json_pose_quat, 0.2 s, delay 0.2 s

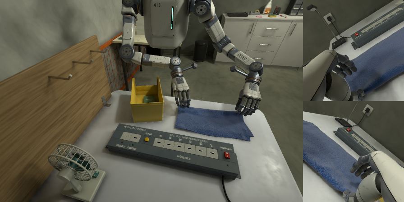R 344 171 767, 26 20 -94, 91 29 31, 41, tips 15 19 124, 21 75 125, 4 75 125, -12 75 122, -28 77 109. L 339 424 767, 31 -21 -93, -94 8 -34, 40, tips 15 -19 124, 21 -75 125, 4 -75 125, -12 -75 122, -28 -77 109. Camera 959 167 1259, -75 -22 -62, -25 97 -3
{"right": {"position": [0.344, 0.171, 0.767], "rotation": [0.047, 0.574, 0.802, 0.160], "gripper": 0.041, "thumb": [0.015, 0.019, 0.124], "index": [0.021, 0.075, 0.125], "middle": [0.004, 0.075, 0.125], "ring": [-0.012, 0.075, 0.122], "little": [-0.028, 0.077, 0.109]}, "left": {"position": [0.339, 0.424, 0.767], "rotation": [0.048, -0.654, 0.732, -0.186], "gripper": 0.040, "thumb": [0.015, -0.019, 0.124], "index": [0.021, -0.075, 0.125], "middle": [0.004, -0.075, 0.125], "ring": [-0.012, -0.075, 0.122], "little": [-0.028, -0.077, 0.109]}}

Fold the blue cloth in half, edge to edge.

{"right": {"position": [0.400, 0.175, 0.783], "rotation": [0.060, 0.588, 0.790, 0.161], "gripper": 0.042, "middle": [0.004, 0.076, 0.125]}, "left": {"position": [0.389, 0.429, 0.784], "rotation": [0.075, -0.662, 0.725, -0.176], "gripper": 0.043, "thumb": [0.015, -0.018, 0.124], "middle": [0.004, -0.076, 0.125], "little": [-0.028, -0.078, 0.109]}}
